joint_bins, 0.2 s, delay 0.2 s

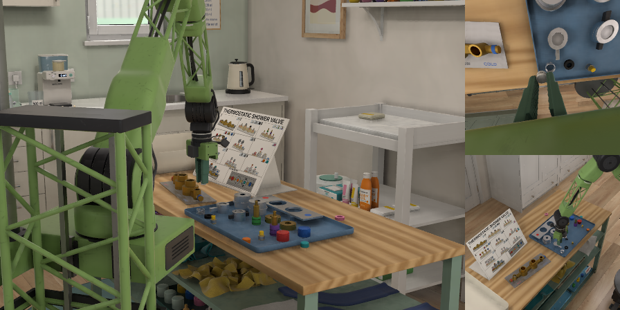R joints -8 45 111 -1 24 41, 799 105 96, 0 0 -100, -54 -84 1, 16. Torso joints 726. Base. Camera -1179 -705 628, 92 33 -20, 34 -94 0

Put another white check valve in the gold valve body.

124 137 104 128 142 128 23 128 128 128 128
